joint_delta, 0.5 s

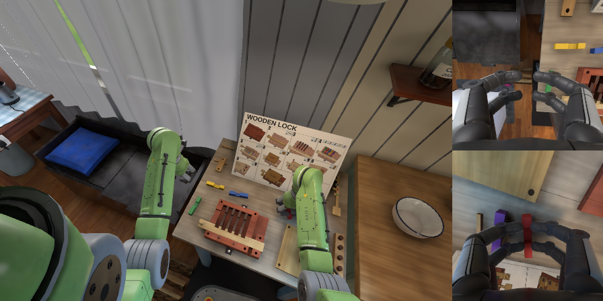R joints -6 13 1 83 139 120 46, 500 -151 838, 0 0 -100, -17 99 0, 10, tips 18 -14 130, 18 12 130, -18 13 130, -18 -13 130. L joints 14 -24 67 64 41 -120 110, 487 298 959, 16 4 -99, -11 -99 -6, 15, tips 18 15 131, 18 -16 130, -18 -16 131, -18 16 131. Torso joints 819. Base. Camera 107 19 1660, 61 15 -78, 24 -97 0

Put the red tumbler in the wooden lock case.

R463463575551415655226490t500504498i500492496m500492496r500509495 L500500500500500500500499t500500500i500500500m500500500r500500500
